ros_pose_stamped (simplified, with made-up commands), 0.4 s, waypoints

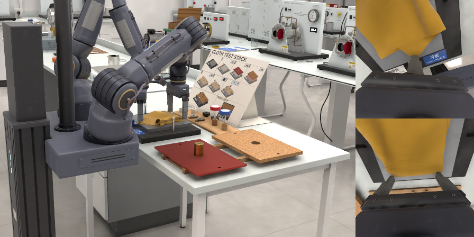R 467 113 57, 0 -1 -100, 0 100 -1, 110. L 294 102 58, 0 0 -100, -47 -88 0, 0. Base. Camera -486 -1532 593, 48 83 -28, 87 -50 2
right_pose: {position: {x: 0.4668, y: 0.1127, z: 0.0574}, orientation: {x: 0.002, y: 1.000, z: -0.007, w: 0.002}}
right_gripper: {position: 0.1100}
left_pose: {position: {x: 0.2941, y: 0.1025, z: 0.0579}, orientation: {x: 0.970, y: -0.244, z: -0.002, w: 0.001}}
left_gripper: {position: 0.0000}
base: {forward: 0.0000, left: 0.0000, turn_left: 0.000}

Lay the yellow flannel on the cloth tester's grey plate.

right_pose: {position: {x: 0.4665, y: 0.1126, z: 0.0497}, orientation: {x: 0.002, y: 1.000, z: -0.007, w: 0.003}}
left_pose: {position: {x: 0.2932, y: 0.1022, z: 0.0500}, orientation: {x: 0.970, y: -0.244, z: -0.001, w: 0.001}}
left_gripper: {position: 0.0004}
base: {forward: 0.0001, left: 0.0000, turn_left: 0.000}
